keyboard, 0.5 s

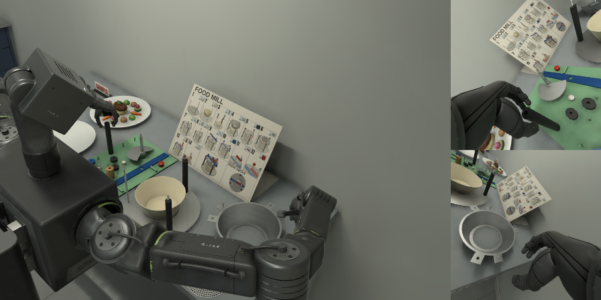R 236 853 799, 0 100 1, 2 -1 100, 40, tips 12 13 104, 20 65 105, 5 65 105, -9 34 56, -18 33 50. L -401 916 1338, 0 100 0, -91 0 -41, 32, tips 12 -17 105, 20 -61 105, 5 -61 105, -8 -34 55, -18 -33 50. Base. Camera 1063, 3 60 80, 100 -5 0

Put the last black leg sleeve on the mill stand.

L> f17 w1
